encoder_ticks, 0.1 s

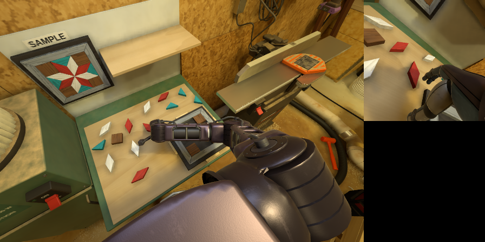R joints 26 33 -62 102 3 -75 74, 458 -109 77, 0 0 -100, 98 -20 0, 69, tips 13 -2 105, 20 80 105, 6 80 105, -8 34 55, -18 33 50. Torso joints 760. Base. Head -32 58. Camera 109 -39 726, 45 -28 -85, -53 -85 0
2348,2419,1348,3208,2082,1195,2892,69,13,-2,105,20,80,105,6,80,105,-8,34,55,-18,33,50,760,0,0,2048,1685,2709

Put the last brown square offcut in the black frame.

2406,2274,1334,3068,2056,1166,2902,69,13,-2,105,20,80,105,6,81,105,-8,34,55,-18,33,50,761,0,0,2048,1685,2709
